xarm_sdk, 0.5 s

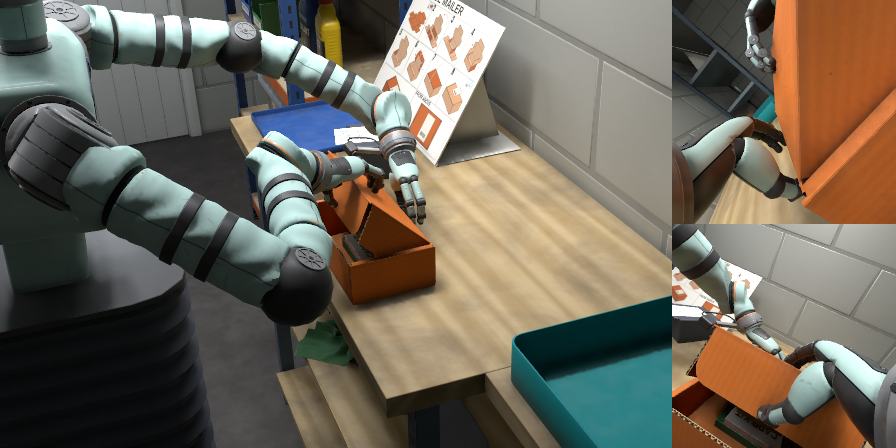R 455 -1 994, 24 43 -87, 96 2 28, 55, tips 13 6 104, 18 73 106, 4 74 105. L 564 39 907, -1 -34 -94, 3 94 -34, 50, tips 12 -8 104, 18 -71 105, 3 -70 105. Base. Camera 104 -1240 1659, 22 85 -49, 96 -29 -7
right.set_servo_cartesian([454.6, -0.9, 993.9, 162.4, -24.0, 98.7])
right.set_gripper_position(582)
right.move_thumb(13.3, 5.6, 103.8)
right.move_index(17.6, 72.7, 105.5)
right.move_middle(3.5, 74.1, 104.6)
left.set_servo_cartesian([564.2, 39.3, 906.9, -159.9, 0.0, 178.3])
left.set_gripper_position(525)
left.move_thumb(12.4, -8.0, 104.3)
left.move_index(18.1, -70.8, 104.9)
left.move_middle(3.5, -70.1, 104.7)
base.move(0.0, 0.0, 0.0)

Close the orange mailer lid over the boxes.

right.set_servo_cartesian([449.7, -0.9, 979.7, 154.8, -22.9, 101.2])
right.set_gripper_position(565)
right.move_thumb(11.3, 6.5, 104.8)
right.move_index(17.6, 72.5, 105.5)
right.move_middle(3.5, 72.9, 105.6)
left.set_servo_cartesian([564.3, 39.5, 906.9, -159.8, 0.0, 178.3])
left.set_gripper_position(527)
left.move_thumb(12.4, -7.8, 104.3)
left.move_index(18.2, -70.9, 104.9)
left.move_middle(3.5, -70.2, 104.7)
